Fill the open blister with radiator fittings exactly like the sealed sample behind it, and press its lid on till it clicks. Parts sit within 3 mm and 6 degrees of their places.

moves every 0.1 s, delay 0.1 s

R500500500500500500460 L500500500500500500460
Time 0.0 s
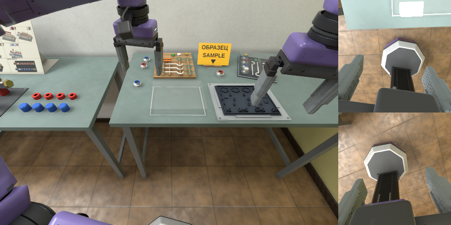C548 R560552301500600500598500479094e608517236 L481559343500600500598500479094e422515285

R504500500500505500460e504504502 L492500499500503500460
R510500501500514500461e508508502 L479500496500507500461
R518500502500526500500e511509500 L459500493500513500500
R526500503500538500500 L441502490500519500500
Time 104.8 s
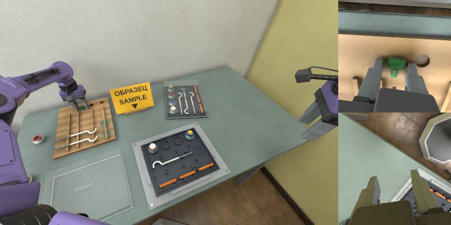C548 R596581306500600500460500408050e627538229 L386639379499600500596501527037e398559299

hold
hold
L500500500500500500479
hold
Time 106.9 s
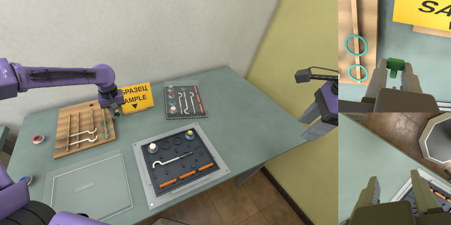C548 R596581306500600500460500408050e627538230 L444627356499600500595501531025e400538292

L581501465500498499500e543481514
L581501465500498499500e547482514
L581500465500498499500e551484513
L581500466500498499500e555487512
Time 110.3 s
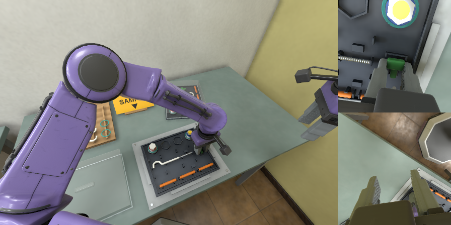C548 R596581306500600500460500408050e627538229 L534638319500600500592500538025e468534301

hold
hold
hold
L499504500500499500500
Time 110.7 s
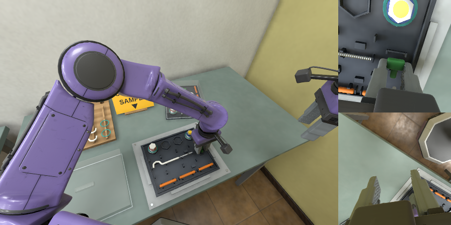C548 R596581306500600500460500408050e627538230 L534636319500600500592500538025e468533300

L499508500
L499511500e502507503
L500511501e502508504
L500508501
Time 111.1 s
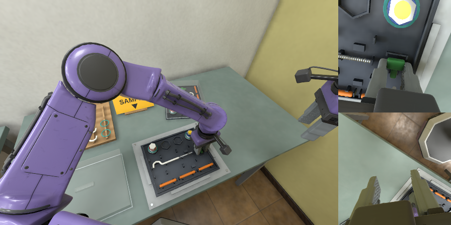C548 R596581306500600500460500408050e627538230 L534639319500600500592500539025e469534301

hold
hold
hold
hold
L500500500500500500510
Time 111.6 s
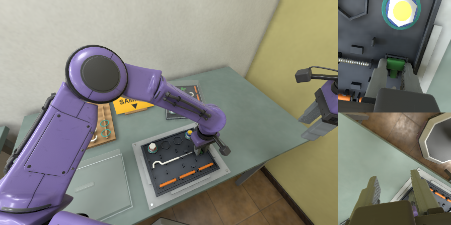C548 R596581306500600500460500408050e627538230 L534640320500600500592500539025e469535301

L500500500500500500507
hold
hold
L499492500
L499479500
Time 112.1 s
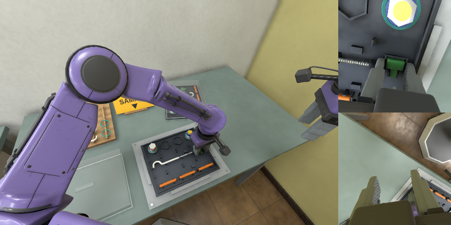C548 R596581306500600500460500408050e627538230 L534640320500600500592500539032e469535301

L499462500
L498446500e482475490
L495436500500501500500e476472488
L490430501e471472487
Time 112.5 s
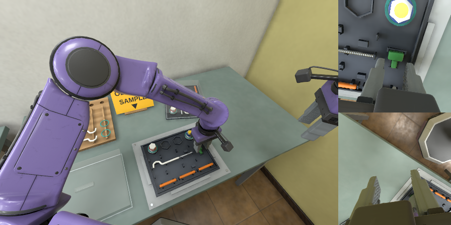C548 R596581306500600500460500408050e627538229 L533631320500600500592500539032e466530299

L481430504500503500500e465472486
L469432506500504501500e457474486
L453444510500506501500e447479489
L436461514500508501500e436486492
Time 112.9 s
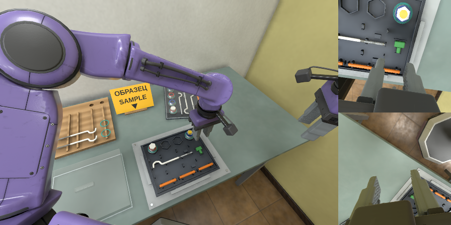C548 R596581306500600500460500408050e627538230 L529609321501600500593499537032e455521295

L423479517499509500500e428494494
L415491518499510500500e424502493
L413498518499511501500e424509491
L412500518500511501500e425516488
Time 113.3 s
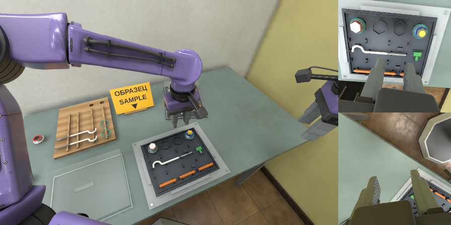C548 R596581306500600500460500408050e627538230 L507599325501600500596499529032e434518292

L412501518500511501500e427521484
L412501519500511501500e429526481
L412502518500511501500e434530478
L414502518500511502500e439534476
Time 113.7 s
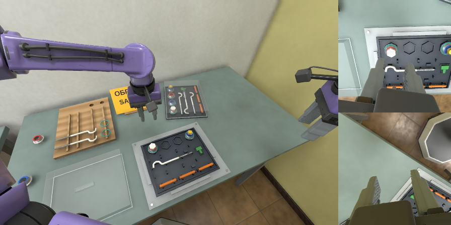C548 R596581306500600500460500408050e627538230 L479598331501600501599499517032e409524287

L424502516500509502500e450533478
L440501512500507502500
L460501508500505501500
L478501504
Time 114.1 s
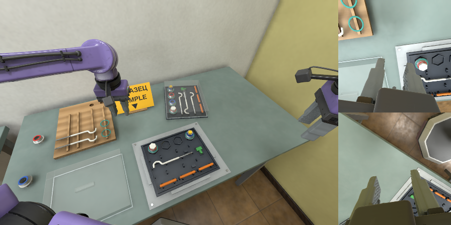C548 R596581306500600500460500408050e627538229 L455599336501600501600499506032e392534280

hold
hold
hold
hold
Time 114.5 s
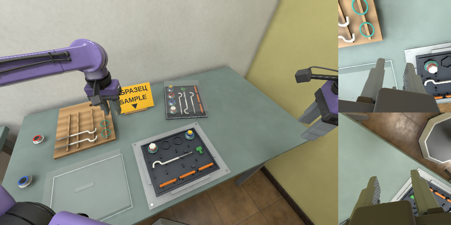C548 R596581306500600500460500408050e627538229 L449599337500600501600500504032e389537278

B496500505
B484500519
R499499499 B469499536
R496497496 L496498496 B457498547
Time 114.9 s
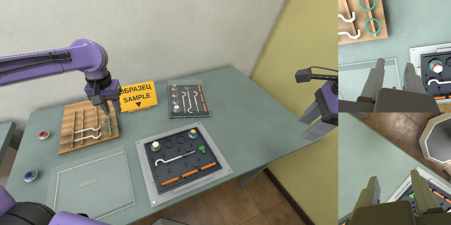C548 R595581306500600499460499408050e627538227 L449599336500600500600500504032e389537280

B453498551
B456499547
B467499535
B484500518
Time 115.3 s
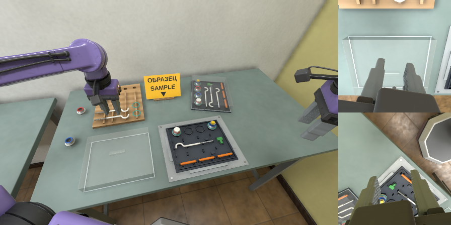C548 R596580307500600500460500408050e629538231 L449599337501600501600499504032e391537283

R504503505 L504502505
hold
R502502502
hold
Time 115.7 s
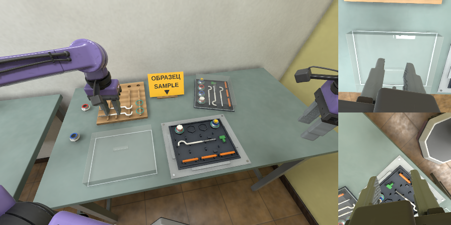C548 R595581306500600500460500408050e626538229 L449599337500600500600500504032e388537277

L499498497500500500500
hold
L501501501
hold
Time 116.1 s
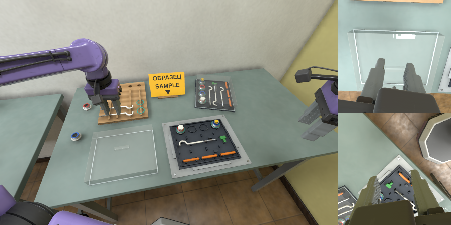C548 R596581306500600500460500408050e627538230 L449599337500600501600500504032e390537279

hold
hold
hold
hold
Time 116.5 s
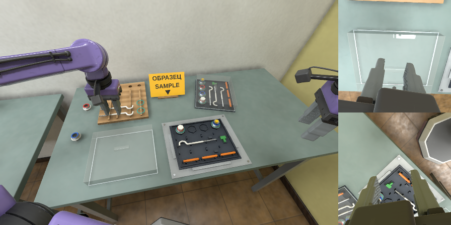C548 R596581306500600500460500408050e627538230 L449599337500600500600500504032e389537279

hold
L490500507500502500511
L477500514500504500500
L459500526500506500500
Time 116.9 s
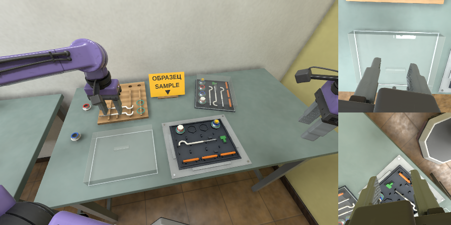C548 R596581306500600500460500408050e627538229 L448599338500600500600500503043e389537278

L445500535500509500500e488520499
L436500541500510500500e489521501
L432501543500511501500e493519504
L431500544500511501500
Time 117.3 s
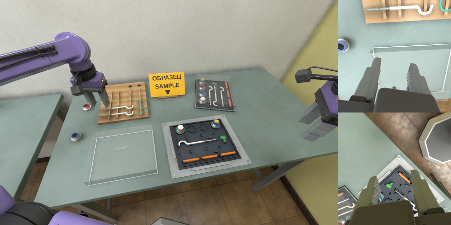C548 R596581306500600500460500408050e627538229 L432599348501600500600499494043e386542278

L431501544500511501500
L431500544500511501500
L432503543501511501500
L436513540501511501500
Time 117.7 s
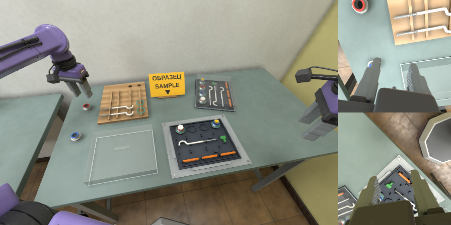C548 R596581306500600500460500408050e627538230 L410599362501600499598499482043e386545281

L443526536501510501500
L456541529501507501500e510520523
L468552521501505501500
L479559514501503501500
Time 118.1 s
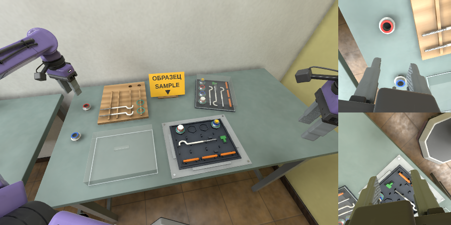C548 R596581306500600500460500408050e627538229 L392608373501600499596499472043e391549289

L487560508
L493551505
L497539502
L500523501
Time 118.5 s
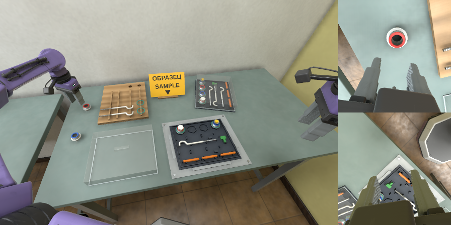C548 R596581306500600500460500408050e627538229 L388626375500600499595500470043e392556293

L501512500501501500500
hold
L500501500
hold
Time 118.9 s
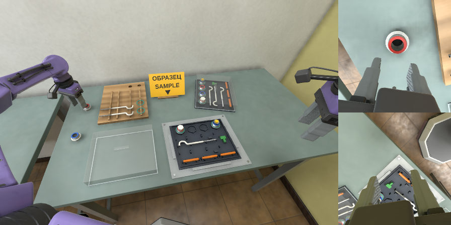C548 R596581306500600500460500408050e627538230 L388630376500600500595500469043e392558294

hold
L503503508
L505508514
L507514519
L507520519
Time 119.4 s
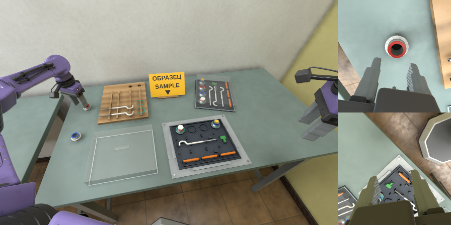C548 R596581306500600500460500408050e627538230 L388631378500600500595500469043e394558296

L505521513
L502520507
L500513502
hold
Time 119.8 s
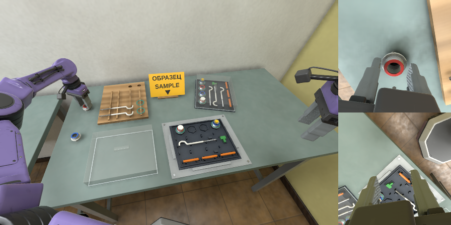C548 R596581306500600500460500408050e627538229 L390638382500600500595500469043e399562301

L500502500
hold
hold
hold
L500500500500499500480
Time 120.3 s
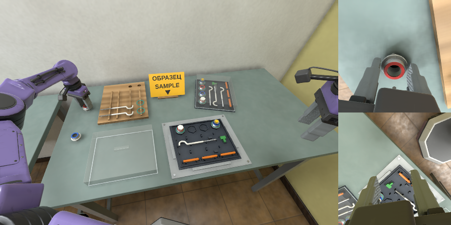C548 R596581306500600500460500408050e627538229 L390639382500600500595500469043e400563302

hold
hold
hold
L500493500
L501481500
